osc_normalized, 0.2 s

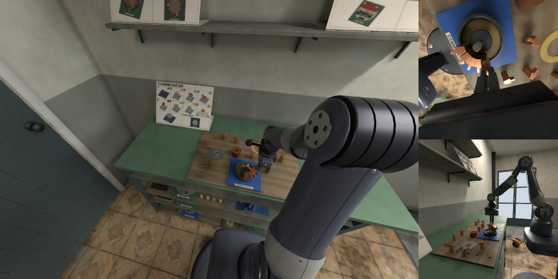R 446 10 98, 0 0 -100, 100 -1 0, 5. Base. Camera 20 171 690, 68 15 -72, 22 -98 0

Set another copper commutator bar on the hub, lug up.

[-0.001, 0.000, -0.065, 0.000, 0.000, 0.000, 1.00, 0.000, 0.000, 0.000]
